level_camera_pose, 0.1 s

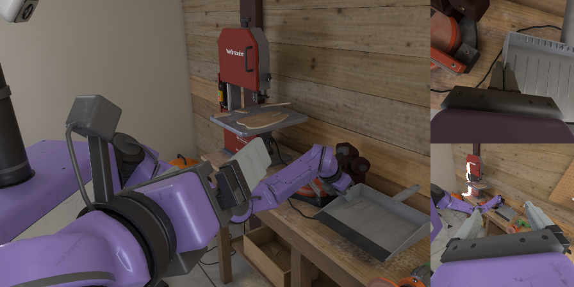R -13 157 328, 42 7 90, 84 -40 -36, 94. L 381 613 1017, 51 81 30, 50 1 -86, 7. Camera 714, -3 37 93, 100 7 0
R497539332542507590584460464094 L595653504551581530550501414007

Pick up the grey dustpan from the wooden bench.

R499544336543505590587471460089 L591646503550581531553499415000
